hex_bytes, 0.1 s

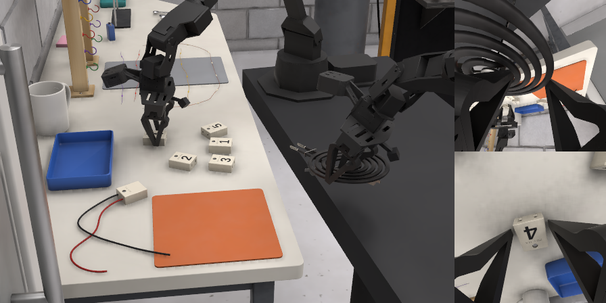R -149 624 1185, -11 99 -2, -5 -2 -100, 50. L 175 554 917, -46 88 12, -54 -18 -82, 42. Camera 639, 0 49 87, 100 0 0

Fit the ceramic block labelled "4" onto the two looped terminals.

8008018067F97FE801A077E77C77F582F7CF7EF85E
